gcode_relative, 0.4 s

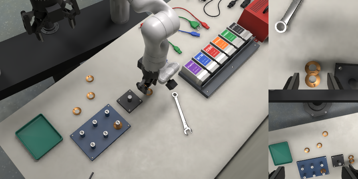R 371 -60 325, 0 0 -100, 0 100 0, 85. L 536 171 57, 0 -1 -100, 27 -96 0, 46. Camera 901 -167 903, -39 29 -87, 54 84 4

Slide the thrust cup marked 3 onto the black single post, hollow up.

T1 G91 G1 X0.0 Y-0.1 Z0.0
T2 G91 G1 X-1.0 Y0.6 Z-11.9
